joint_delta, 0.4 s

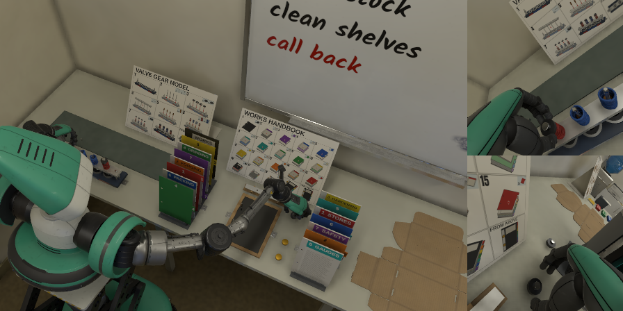R joints 68 51 -51 45 32 -70 72, 597 -621 39, 0 0 -100, 25 -97 0, 47, tips 15 16 124, 24 78 126, 6 78 125, -10 41 66, -22 39 60. L joints -10 53 24 131 51 -77 22, 431 351 120, -1 -3 -100, -100 0 1, 22, tips 16 -28 125, 24 -65 126, 6 -66 125, -10 -43 56, -22 -42 51. Torso joints 198. Base. Camera -306 -719 1576, 55 23 -80, 42 -90 3

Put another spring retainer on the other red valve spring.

R493484499472494523502490t500505500i500494500m500495500r500500499l500500500 L501501499500500499501498t500501500i500499500m500499500r500501500l501500500 B500500500
